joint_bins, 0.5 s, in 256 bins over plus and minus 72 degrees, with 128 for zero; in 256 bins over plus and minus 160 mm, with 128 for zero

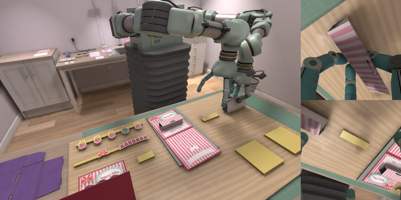R joints 98 5 -105 86 -111 96 -37, 493 24 127, 0 -8 -100, -6 -100 8, 142, tips 0 -80 147, 70 40 147, -70 40 146. L joints 88 33 -103 101 -121 91 38, 493 155 63, 0 0 -100, 100 -7 0, 17, tips 0 24 145, 11 -7 144, -10 -7 144. Torso joints 383. Base. Camera 850 -472 459, -76 37 -53, 47 88 -6

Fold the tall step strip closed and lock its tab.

128 128 128 128 128 128 128 255 128 128 128 128 128 128 128 128 128 128 127 128 126 128 128 127 39 128 128 128 129 127 129 127 127 129 128 128 128 128
